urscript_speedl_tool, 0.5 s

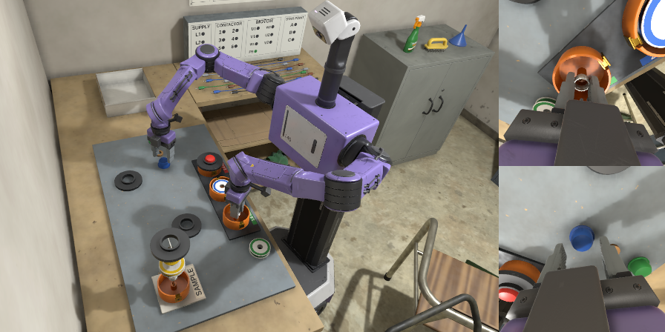R -240 1010 1104, 0 100 0, -90 0 45, 57. L 50 1010 850, 0 100 0, 44 0 90, 24. Base. Camera 1078, 6 68 73, 100 -9 0

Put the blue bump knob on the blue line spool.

speedl(in_tool([0.000, 0.001, 0.011, 0.00, 0.00, 0.00]), a=5) # right
rq_move(101) # right
speedl(in_tool([-0.001, 0.000, 0.005, 0.00, 0.00, 0.00]), a=5) # left
rq_move(254) # left
set_base([0.000, 0.000, 0.000])
